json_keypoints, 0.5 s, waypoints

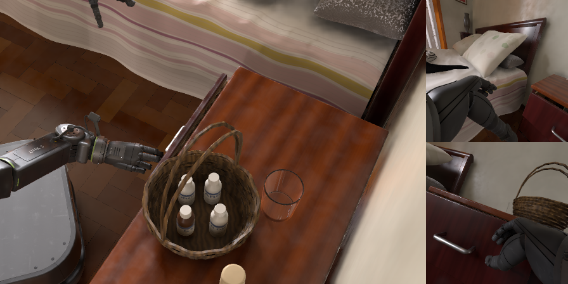R 449 -129 111, 71 -5 -71, 56 -56 60, 31, tips 13 18 105, 20 61 105, 5 62 106, -8 34 55, -18 33 50. L 440 205 272, 41 -64 -65, -88 -47 -10, 81, tips 13 10 103, 18 -89 104, 3 -89 105, -11 -90 102, -24 -88 86. Camera 332 -808 1214, 20 52 -83, 96 -29 5
{"right": {"points": [364.6, -122.8, 195.3, 435.0, -114.4, 95.3, 463.6, -143.1, 125.8], "thumb": [12.6, 18.0, 104.6], "index": [20.1, 60.7, 105.3], "middle": [5.2, 61.8, 106.0], "ring": [-8.0, 34.0, 55.5], "little": [-18.2, 32.7, 49.8]}, "left": {"points": [390.1, 281.6, 349.7, 395.4, 181.1, 267.2, 483.9, 227.9, 277.2], "thumb": [12.6, 10.3, 103.3], "index": [17.8, -89.0, 104.3], "middle": [3.3, -89.5, 105.3], "ring": [-10.6, -90.1, 102.1], "little": [-23.6, -87.9, 85.7]}}

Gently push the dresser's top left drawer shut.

{"right": {"points": [389.9, -143.9, 195.2, 460.4, -138.0, 94.8, 488.3, -169.1, 126.2], "thumb": [12.6, 17.5, 104.5], "index": [19.4, 61.2, 105.3], "middle": [4.1, 66.6, 105.8], "ring": [-8.0, 34.0, 55.0], "little": [-18.1, 32.6, 49.5]}, "left": {"points": [390.7, 280.6, 349.9, 396.0, 180.3, 267.3, 484.5, 227.0, 277.5]}}
